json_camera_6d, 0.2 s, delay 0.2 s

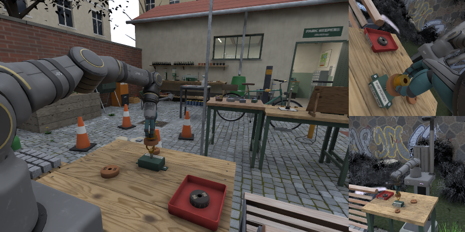R -87 64 636, -3 97 26, -6 26 -97, 28, tips 15 18 104, 19 58 105, 4 58 105. Base. Camera 361, 2 -97 -25
{"arm": {"position": [-0.087, 0.064, 0.636], "rotation": [0.998, 0.040, -0.048, -0.057, 0.255, -0.965], "gripper": 0.028, "thumb": [0.015, 0.018, 0.104], "index": [0.019, 0.058, 0.105], "middle": [0.004, 0.058, 0.105]}, "base": [0.000, 0.000, 0.000]}

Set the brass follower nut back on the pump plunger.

{"arm": {"position": [-0.085, 0.063, 0.635], "rotation": [0.647, -0.178, 0.742, 0.762, 0.183, -0.621], "gripper": 0.048, "thumb": [0.013, 0.009, 0.104], "index": [0.018, 0.073, 0.104], "middle": [0.004, 0.070, 0.105]}, "base": [0.000, 0.000, 0.000]}
